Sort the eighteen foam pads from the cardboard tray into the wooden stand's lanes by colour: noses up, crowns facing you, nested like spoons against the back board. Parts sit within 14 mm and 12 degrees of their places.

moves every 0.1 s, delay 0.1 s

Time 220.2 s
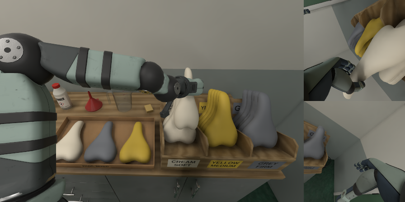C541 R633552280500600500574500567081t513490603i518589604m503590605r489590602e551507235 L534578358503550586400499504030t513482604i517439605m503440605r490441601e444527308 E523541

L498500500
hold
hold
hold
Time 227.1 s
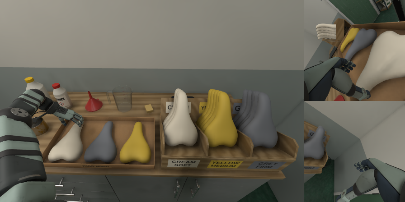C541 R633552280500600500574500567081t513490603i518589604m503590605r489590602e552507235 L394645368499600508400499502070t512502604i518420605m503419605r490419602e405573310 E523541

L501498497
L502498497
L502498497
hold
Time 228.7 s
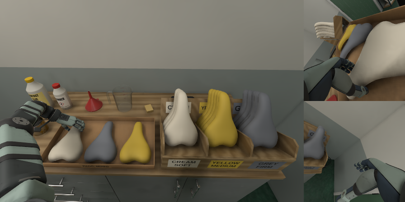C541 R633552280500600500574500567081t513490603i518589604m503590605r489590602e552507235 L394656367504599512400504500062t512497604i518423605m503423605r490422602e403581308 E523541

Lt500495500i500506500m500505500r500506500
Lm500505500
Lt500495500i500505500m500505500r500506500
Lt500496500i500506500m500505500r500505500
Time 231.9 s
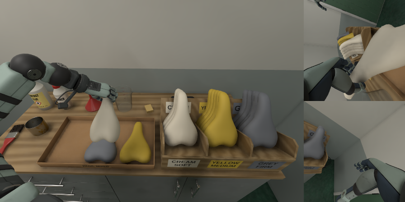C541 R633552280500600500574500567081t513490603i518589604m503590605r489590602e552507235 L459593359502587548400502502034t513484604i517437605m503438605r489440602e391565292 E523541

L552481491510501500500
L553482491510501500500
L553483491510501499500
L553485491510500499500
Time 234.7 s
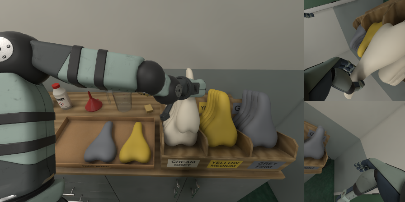C541 R633552280500600500574500567081t513490603i518589604m503590605r489590602e551507235 L534576352503550587400498504026t513480604i518441605m504442605r490444602e443526307 E523541

L498529485502500501500
L498536483e515509510
L499540485502500501500
L499536491
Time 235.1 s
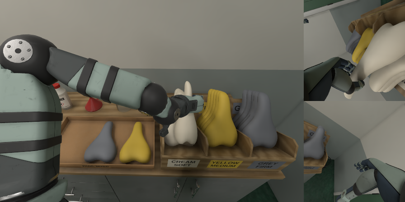C541 R633552280500600500574500567081t513490603i518589604m503590605r489590602e551507235 L534590346502548588400497504026t513480604i518441605m504442605r490444602e449529310 E523541

L499526501501500500500
L499517508
L498510509
L498506507t500490498i500507499m500503499r500502500
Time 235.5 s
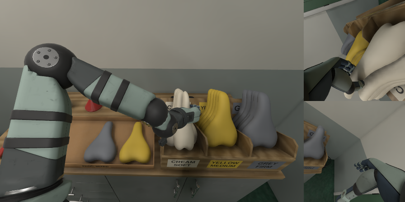C541 R633552280500600500574500567081t513490603i518589604m503590605r489590602e551507235 L533599348502547588400497504026t513480604i518441605m504442605r490444602e451534314 E523541

L499502503t500498500i500501500m500501500r500501500
Lt500501500i500499500m500499500r500499500
hold
Lt500500499i500499500m500498500r500498500
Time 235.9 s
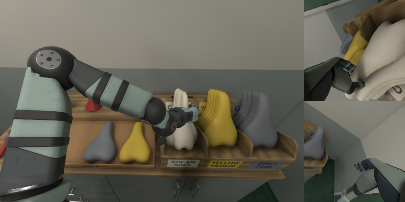C541 R633552279500600500574500567081t513490603i518589604m503590605r489590602e551507235 L533600349502547588400497504029t514482604i518440605m504441605r490443602e450535315 E523541

Li500499500r500498500
Lt500503500i500496500m500496500r500496500
Lt499508501i500491500m500492500r500490500
Lt499512501i500489500m500489500r500488500
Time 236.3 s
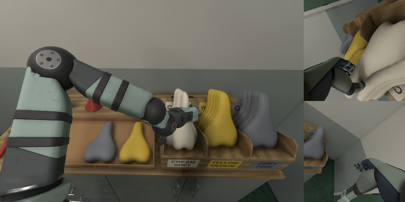C541 R633552280500600500574500567081t513490603i518589604m503590605r489590602e551507235 L533600349502547588400497504037t513485604i518435605m504437605r490438602e450535315 E523541

Lt499512500i500489500m500488500r500486500
Lt500510500i500491500m500490500r500488500
Li500495500m500493500
hold
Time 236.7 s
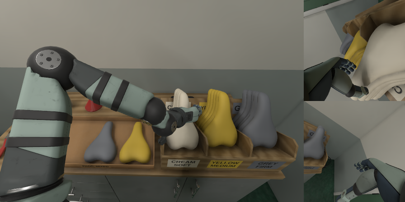C541 R633552280500600500574500567081t513490603i518589604m503590605r489590602e551507235 L533600349502547588400497504060t513497604i518424605m504425605r490424602e450535315 E523541

Lr500499500
hold
hold
hold
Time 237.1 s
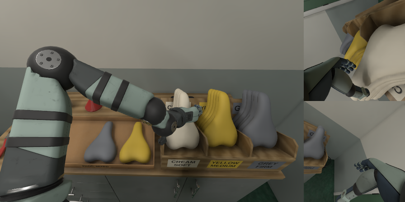C541 R633552280500600500574500567081t513490603i518589604m503590605r489590602e551507235 L533600349502547588400497504064t513499604i518423605m504422605r490422602e450535315 E523541

L499493493t500501500i500498500m500499500r500499500
L498486486t500503500i500496500m500496500r500497500
L491480480
L481480480498500500500e482487487
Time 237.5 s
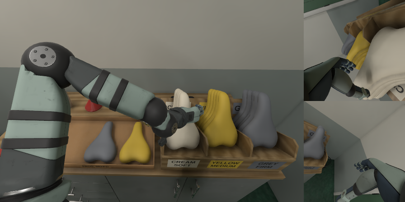C541 R633552279500600500574500567081t513490603i518589604m503590605r489590602e551507235 L533596345503547588400497505069t513501604i518420606m504420605r490420602e451532312 E523541

L464490490495499500500r500499500e458501494
L450504502492499500500e438518500
L444513510490499500500e429531500
L445516513489500500500e430539494
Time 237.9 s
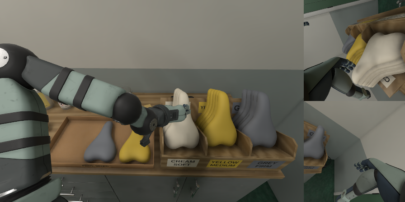C541 R633552280500600500574500568081t513490603i518589604m503590605r489590602e551507235 L514595344502556583400497504071t513502604i518419605m504419605r490419602e426536310 E523541

L447517513489500501500e435544488
L449517513489499501500
L450518513488499500500
L451520513488499500500
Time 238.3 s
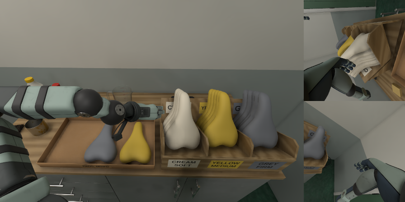C541 R633552280500600500574500567081t513490603i518589604m503590605r489590602e552507235 L492604349501569572400498504071t513502604i518419605m504419605r490419602e401555302 E523541

L451522514487499500500
L452523516486499500500
L452524516486499501500
L453525516486499501500
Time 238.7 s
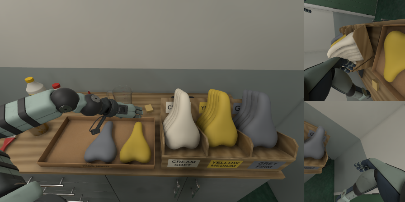C541 R633552280500600500574500567081t513490603i518589604m503590605r489590602e552507235 L474613354501581559400499504071t513502604i518419605m504419605r490419602e392568295 E523541

L454527516485499501500
L455528516485499501500
L457530515484499501500
L459532515483499500500
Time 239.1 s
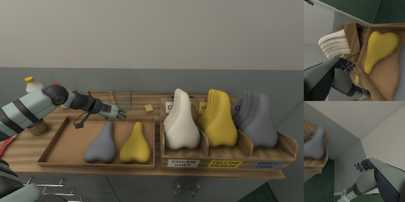C541 R633552280500600500574500567081t513490603i518589604m503590605r489590602e552507235 L454625361500592540400499503071t513502604i518419605m504419605r490419602e390573292 E523541

L463534515483499500500
L469535513483499501500
L481530508486499501500
L491521504490500500500
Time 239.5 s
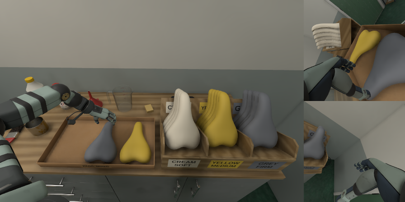C541 R633552280500600500574500567081t513490603i518589604m503590605r489590602e552507235 L439641366500599515400499502071t513502604i518419605m504419605r490419602e396568300 E523541

L497511500495500500500
hold
hold
hold
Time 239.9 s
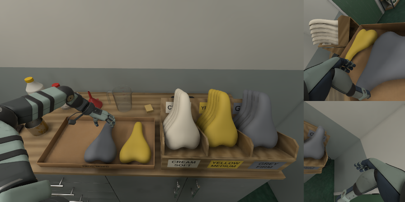C541 R633552279500600500574500567081t513490603i518589604m503590605r489590602e552507235 L438645367500600508400500502071t513502604i518419605m504419605r490419602e401567305 E523541

hold
hold
L502499499
L502498499
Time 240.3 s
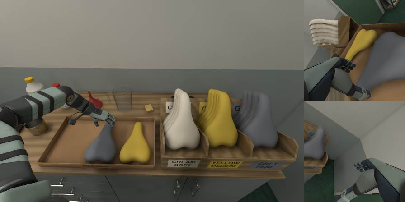C541 R633552280500600500574500567081t513490603i518589604m503590605r489590602e552507235 L438645367500600508400500502071t513502604i518419605m504419605r490419602e401567305 E523541

hold
hold
hold
hold
L500506499
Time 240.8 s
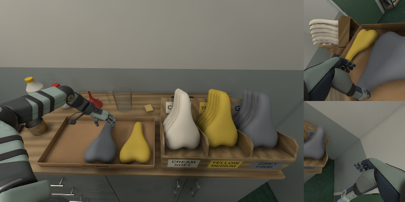C541 R633552280500600500574500567081t513490603i518589604m503590605r489590602e552507235 L438645367500600508400500502071t513502604i518419605m504419605r490419602e401567305 E523541

L500513499501500499500
L499520498
L499522498501499499500t500498500i500501500m500502500r500501500
L499518499501499499500t500499500i499500500m500501500r500503500
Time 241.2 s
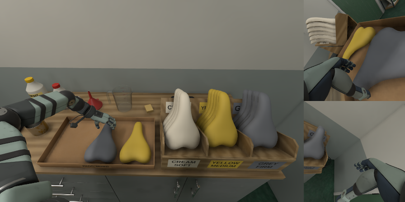C541 R633552280500600500574500567081t513490603i518589604m503590605r489590602e552507235 L438652367501600509400501502071t513502604i518419605m504419605r490419602e401569306 E523541

L499512499t500493501i500503500m500502500
L500505498501500499500t500499500i500501500r500501500
Lt500498500r500501500
Lt500491500i500504501m500503500
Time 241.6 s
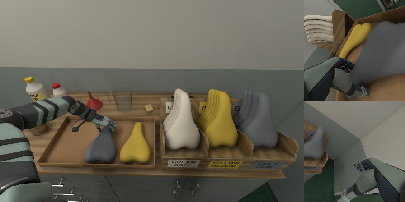C541 R633552280500600500574500567081t513490603i518589604m503590605r489590602e552507235 L437656367502599510400502501065t513498605i518421605m504420605r490421602e401572306 E523541

Lt500501500i500501500m500501500
Lt500499500i500501500m500501500r500502500
Li500498499m500501500r500501500
Lt500498499i500502499m500505500r500504500
Lt500497500i500504500r500505500
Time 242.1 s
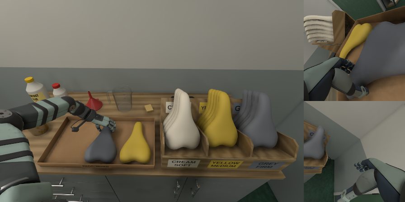C541 R633552280500600500574500567081t513490603i518589604m503590605r489590602e552507235 L437656367502599510400502501061t513496605i518422605m504422605r490423602e401572306 E523541

Lt500497500i500505500m500505500
Lt500495500i500506500m500505500r500505500
Lt500496500i500505500m500505500r500505500
Lt500501500i500505500m500505500r500505500
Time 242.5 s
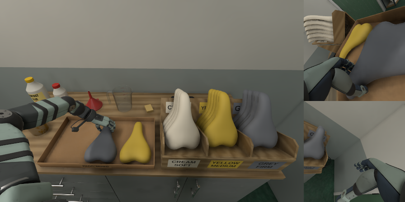C541 R633552280500600500574500567081t513490603i518589604m503590605r489590602e552507235 L437656367502599510400502501053t513493605i518427605m504428605r490428602e401572306 E523541

Lt500499500i500502500m499500500r500505500
Lt500489499i500505500m500501500
Lt501479497i500508499m500503499
Lt501477497i500511499m500506499r500503499
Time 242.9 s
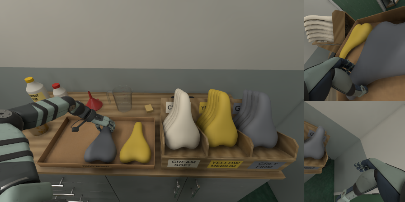C541 R633552280500600500574500567081t513490603i518589604m503590605r489590602e552507235 L437656367502599510400502501050t513493605i518430605m503430605r490434602e401572306 E523541

L501498499
L501491499t501478497i500514499m500509499r500504499
L500482499t501478496
L500470498
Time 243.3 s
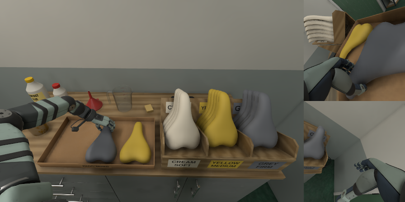C541 R633552280500600500574500567081t513490603i518589604m503590605r489590602e552507235 L438655367502599510400502501046t513489605i518430605m503432605r490434602e401572306 E523541

L500459498e497489494
L501449498e497487494
L503445498
L513446496502500501500
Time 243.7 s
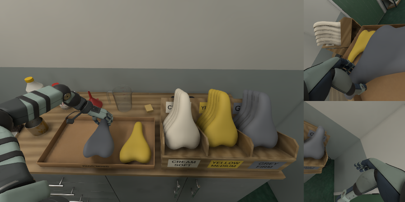C541 R633552279500600500574500567081t513490603i518589604m503590605r489590602e552507235 L438636367502599511400502501043t513488604i518432605m503434605r490435601e399565302 E523541

L524450493504500501500
L534456490505500500500r500503500
L540461488506500500500
L544465488507500500500
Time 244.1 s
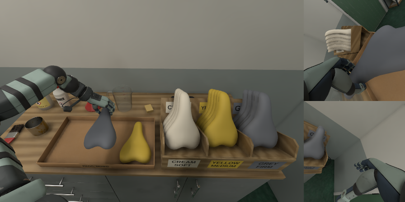C541 R633552280500600500574500567081t513490603i518589604m503590605r489590602e552507235 L446618365502599516400502501041t513486604i518433605m503434605r490436601e397561299 E523541

L546467488508501500500
L547469489508501500500t501479495i499515497m500509498r500504500
L548469489508500499500
L548470488508500499500
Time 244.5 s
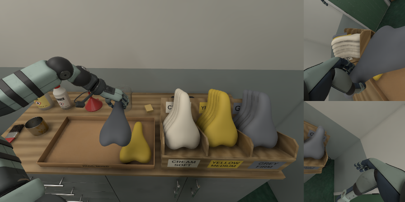C541 R633552280500600500574500567081t513490603i518589604m503590605r489590602e552507235 L465604361501596527400501502038t513485604i518434605m503435605r490437602e399556299 E523541

L549471488509501500500e518481509
L549473489509501500500
L550474490509500499500t500479495m501506499r500503500
L550474490509500499500
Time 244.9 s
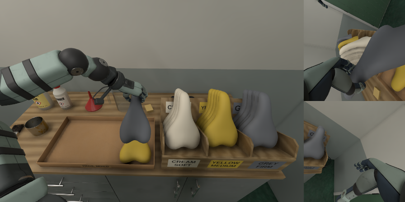C541 R633552280500600500574500567081t513490603i518589604m503590605r489590602e552507235 L486592358501592539400500503036t513485604i517436605m503437605r490439602e406548303 E523541

L550475490509500500500
L551476490510501500500r500504499
L551477491510501500500
L551478492510500500500e542479505
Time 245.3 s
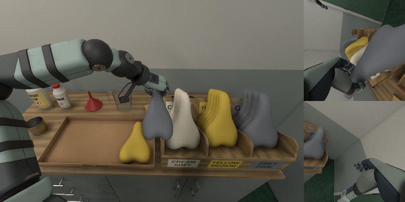C541 R633552280500600500574500567081t513490603i518589604m503590605r489590602e552507235 L507581355502586551400500503034t513483604i517437605m504438605r489439602e420536305 E523541

L551478493510500499500
L551480494510500499500
L552480494510501500500
L552481495511501500500
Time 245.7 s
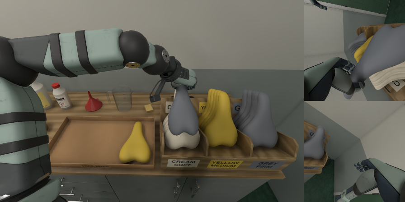C541 R633552280500600500574500567081t513490603i518589604m503590605r489590602e551507235 L532571353502576565400500503032t513482604i517437605m504439605r489440602e444525305 E523541

L552482496512500500500
L552484498512500500500t500483496i500511498r501503500e553496493
L553486500512500499500
L552489502512500499500t500481495i500513497m500507498
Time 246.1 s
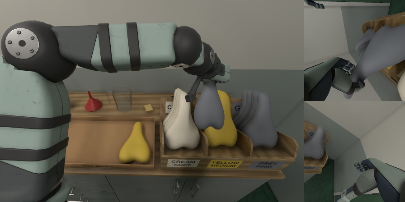C541 R633552280500600500574500567081t513490603i518589604m503590605r489590602e551507235 L552564352501566575400499503031t513481604i517438605m504439605r489441602e460522303 E523541

L549491504512501500500
L539493504510501500500
L526496504507500500500t500481495i500512498m500506499r500504499
L511498502504500499500
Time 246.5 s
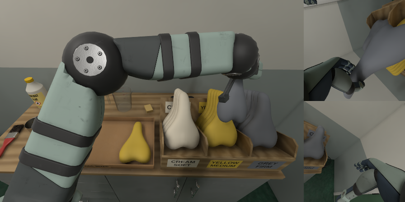C541 R633552280500600500574500567081t513490603i518589604m503590605r489590602e551507235 L574560355502552585400498504029t513481604i517439605m503440604r490441602e484525296 E523541

hold
hold
hold
L499499499
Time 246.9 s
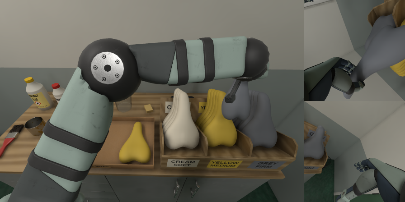C541 R632552280500600500574500567081t513490603i518589604m503590605r489590602e551507235 L576560355502550587400498503028t512481604i518440605m503441605r490442602e485526296 E523541

hold
B500497500
B500489500
B499477501
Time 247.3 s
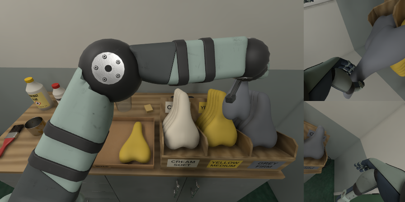C541 R633552279500600500574500567081t513490603i518589604m503590605r489590602e551507235 L577560355502550587400499504027t512480604i518440605m503441605r490443602e485526296 E523541

B498465501
B498456500
B498449500
B498445500
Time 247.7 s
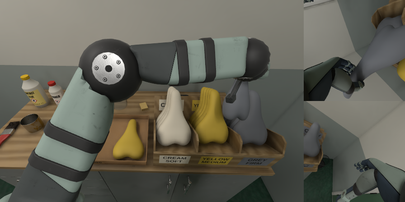C541 R633552279500600500574500567081t513490603i518589604m503590605r489590602e555507233 L577560355503550587400499504027t512480604i518440605m503441605r490443602e489526294 E523541

B498446501
B498449501
B498455501
B498463500
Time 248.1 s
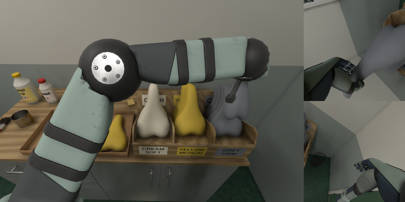C541 R632552280500600500574500567081t513490603i518589604m503590605r489590602e552507234 L576560355502550587400498504026t512480604i518441605m503441605r490443602e485526296 E523541

B499474500
B499485500
hold
hold
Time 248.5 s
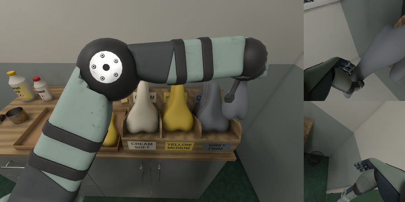C541 R632552280499600500574500568081t513490603i518589604m503590605r489590602e548507236 L576560356502550587400498504026t512479604i518441605m503441605r490443602e482526297 E523541

hold
Lt502483495i500511497
hold
hold
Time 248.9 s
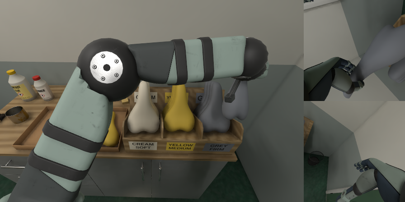C541 R633552280500600500574500568081t513490603i518589604m503590605r489590602e552507234 L576560355502550587400499504026t512479604i518441605m503442605r490443602e486526296 E523541

hold
hold
hold
hold
